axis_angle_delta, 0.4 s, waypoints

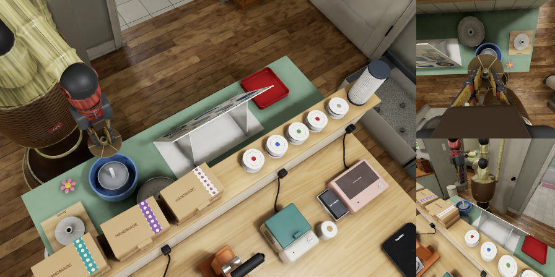R 533 65 1148, 1 1 -100, -12 -99 -1, 22. Base. Camera 1040 -74 2114, -29 35 -89, 66 75 8

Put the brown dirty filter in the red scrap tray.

position: 0.1 0.7 -0.1; rotation: -0.98 0.19 0.03 0.4; gripper: 0.0
base: 1.2 9.2 -0.1
